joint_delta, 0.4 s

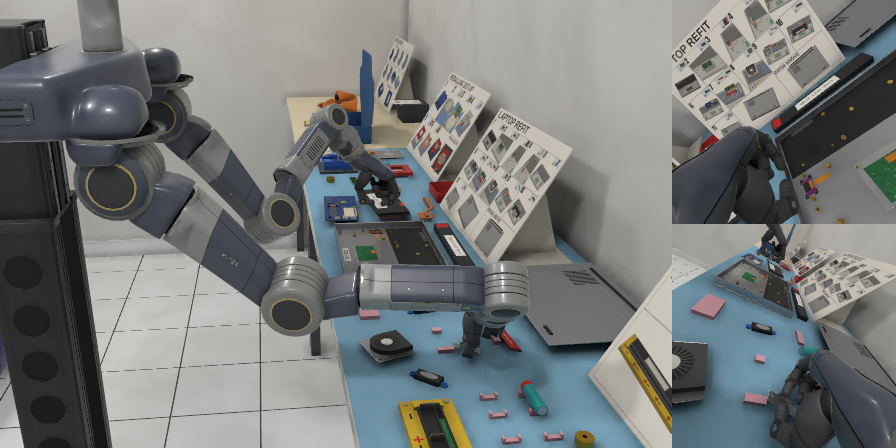R joints 4 54 15 39 34 -95 -79, 605 -142 4, -11 18 -98, 32 94 14, 3, tips 18 33 107, 19 58 108, 6 44 67, -10 41 59, -21 40 54. L joints -1 45 47 88 -5 -94 -47, 537 394 72, 0 -1 -100, -100 2 0, 4, tips 18 -33 106, 19 -61 108, 6 -43 74, -10 -40 66, -22 -39 60. Torso joints 530. Base. Camera 282 -1125 620, 9 93 -36, 99 -10 0

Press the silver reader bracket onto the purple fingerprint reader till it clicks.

R486520525553482443539497t500503499i501495498m500500500r500500500l500500500 L500501500501500498500501t500500500i500500500m500500500r500499499l500500500 T499 B500500500
